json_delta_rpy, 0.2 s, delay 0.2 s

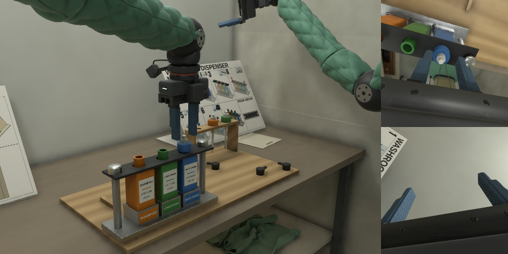R 937 -288 467, 60 76 -25, -18 44 88, 110. L 616 180 191, -1 0 -100, 1 -100 0, 42. Base. Camera 7 753 444, 69 -67 -28, -70 -72 0

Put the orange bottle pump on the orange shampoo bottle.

{"right": {"position": {"x": 0.8, "y": -0.8, "z": -0.8}}, "left": {"position": {"x": 25.6, "y": -41.8, "z": 0.1}, "rotation": {"roll": 0.1, "pitch": -0.1, "yaw": 12.3}}, "base": {"forward": -0.1, "left": 0.1, "turn_left": 0.0}}
